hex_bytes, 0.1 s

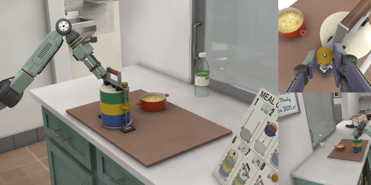R -181 560 1730, 61 78 -15, -24 0 -97, 26. Base. Camera 1819, -1 36 93, 100 3 0

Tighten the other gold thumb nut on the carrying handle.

7FF7F27FF7157FF90DFFF800800800
